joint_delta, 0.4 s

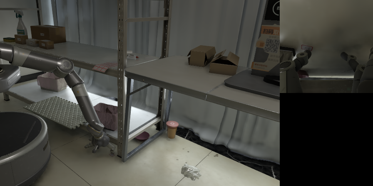R joints -26 103 -36 71 -44 -62 -26, 628 120 27, 19 44 -88, -86 50 7, 90, tips 0 -58 176, 30 125 157, 0 55 179, -30 125 157. Torso joints 327. Camera 613 -1237 957, 17 92 -36, 99 -16 3

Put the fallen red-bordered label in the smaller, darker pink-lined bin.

R502500501502496498506498t500503500i500500500m500498500r500499500
